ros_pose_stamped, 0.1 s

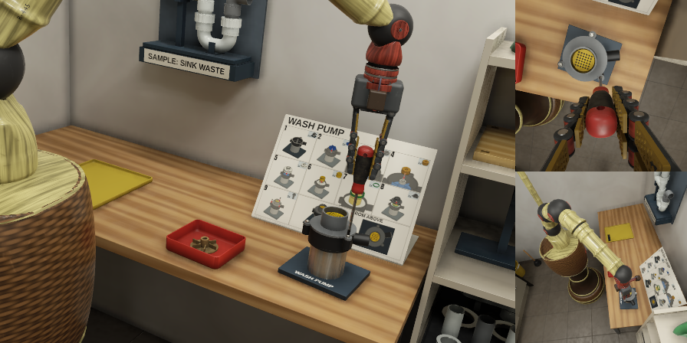R 449 -565 294, 0 1 -100, 20 -98 -1, 30. Base. Camera -635 -738 666, 88 32 -36, 38 -92 11
pose: {position: {x: 0.4491, y: -0.5649, z: 0.2942}, orientation: {x: -0.995, y: -0.099, z: -0.001, w: 0.005}}
gripper: {position: 0.0303}
base: {forward: 0.0000, left: 0.0000, turn_left: 0.000}

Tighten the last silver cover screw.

pose: {position: {x: 0.4499, y: -0.5648, z: 0.2984}, orientation: {x: -0.988, y: -0.155, z: 0.001, w: 0.004}}
gripper: {position: 0.0212}
